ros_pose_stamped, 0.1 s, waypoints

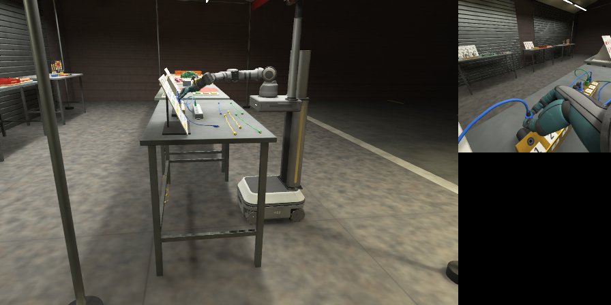R 694 170 953, 64 37 -67, 48 -88 -2, 2, tips 13 29 104, 13 49 106, 5 38 53. Base. Camera 681 2098 1203, -15 -94 -31, -99 15 2
pose: {position: {x: 0.6943, y: 0.1703, z: 0.9528}, orientation: {x: -0.887, y: -0.224, z: -0.388, w: 0.110}}
gripper: {position: 0.0020}
thumb: {thumb_x: 0.0135, thumb_y: 0.0290, thumb_z: 0.1045}
index: {index_x: 0.0132, index_y: 0.0492, index_z: 0.1061}
middle: {middle_x: 0.0055, middle_y: 0.0379, middle_z: 0.0531}
base: {forward: 0.0000, left: 0.0000, turn_left: 0.000}

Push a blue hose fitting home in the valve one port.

pose: {position: {x: 0.6954, y: 0.1750, z: 0.9215}, orientation: {x: -0.883, y: -0.212, z: -0.402, w: 0.117}}
gripper: {position: 0.0000}
thumb: {thumb_x: 0.0144, thumb_y: 0.0405, thumb_z: 0.1010}
index: {index_x: 0.0151, index_y: 0.0382, index_z: 0.1026}
middle: {middle_x: 0.0055, middle_y: 0.0379, middle_z: 0.0521}
base: {forward: -0.0004, left: 0.0008, turn_left: 0.000}
